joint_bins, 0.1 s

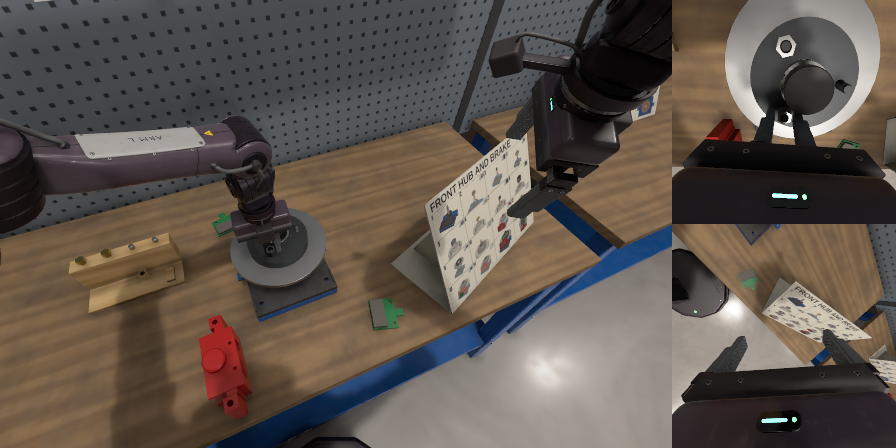R joints 154 52 -122 121 -82 27 -107, 444 -235 454, 29 0 -96, 94 -19 28, 110. L joints 94 26 -114 79 -68 7 -17, 542 149 136, 0 0 -100, 33 -94 0, 25. Torso joints 864. Base. Head 0 50. Camera 133 -1 720, 63 0 -77, 0 -100 0

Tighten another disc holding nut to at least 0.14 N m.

128 128 128 128 128 128 128 255 128 128 128 128 128 128 128 0 128 128 128 128 128 128
